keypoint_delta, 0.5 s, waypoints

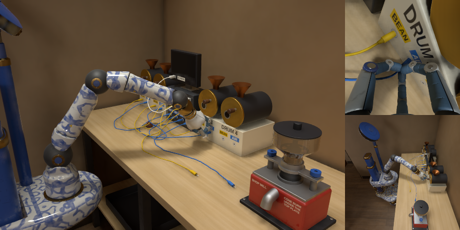R 148 552 1276, 50 77 41, 83 -28 -48, 0, tips 0 -10 134, 3 2 130, -10 4 133. Base. Camera 599, 0 34 94, 100 1 0

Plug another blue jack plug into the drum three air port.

R498501498493503505508498496t500494498i511506502m496504498 B500500500
